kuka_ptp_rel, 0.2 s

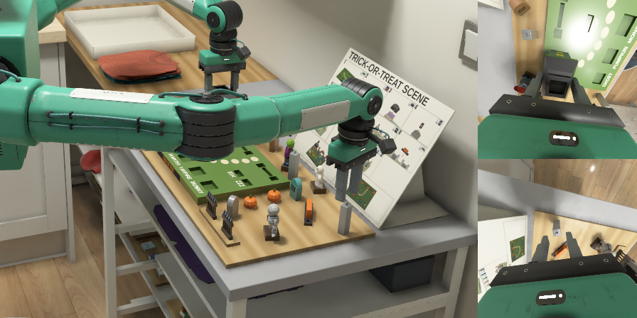R joints 92 21 -98 53 -84 85 -96, 781 -195 913, 0 0 -100, -79 -61 0, 36. L joints 107 52 -113 103 98 -78 -26, 584 292 929, 1 0 -100, -96 -26 0, 57. Torso joints 582. Base. Camera 294 -1576 1709, 16 88 -45, 99 -16 5

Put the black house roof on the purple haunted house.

L: PTP_REL {A1 -0.35, A2 0.02, A3 -0.06, A4 -0.06, A5 -0.27, A6 0.27, A7 -0.02}
L: GRIP(47.2)
